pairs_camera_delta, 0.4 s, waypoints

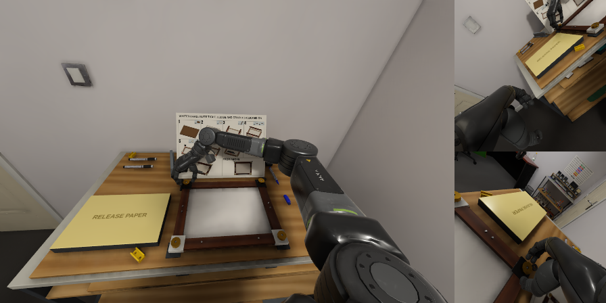R -172 123 640, -7 82 57, -96 10 -26, 35, tips 15 22 124, 23 72 125, 7 72 125, -10 40 66, -21 39 60. L -532 305 201, -6 82 57, 1 57 -82, 51, tips 15 -13 124, 24 -80 126, 6 -80 126, -10 -40 66, -21 -39 60. Base. Head -38 30. Camera 534, 6 -82 -57

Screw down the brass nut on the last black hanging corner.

R: position x=-1 y=+5 z=+4 rotation rx=+0.0 ry=+0.1 rz=+0.0 grip=-1 thumb thumb_x=+0 thumb_y=+1 thumb_z=+0 index index_x=+0 index_y=+0 index_z=+0 middle middle_x=+0 middle_y=-1 middle_z=+0 ring ring_x=+0 ring_y=+0 ring_z=+0 little little_x=+0 little_y=+0 little_z=+0 | L: position x=+0 y=+0 z=+0 rotation rx=+0.0 ry=+0.0 rz=-0.1 thumb thumb_x=+0 thumb_y=+0 thumb_z=+0 index index_x=+0 index_y=+1 index_z=+0 middle middle_x=+0 middle_y=+1 middle_z=+0 ring ring_x=+0 ring_y=+0 ring_z=+0 little little_x=+0 little_y=+0 little_z=+0 | base forward=+0 left=+0 turn_left=+0.0 | head pan=+0.1 tilt=+0.0
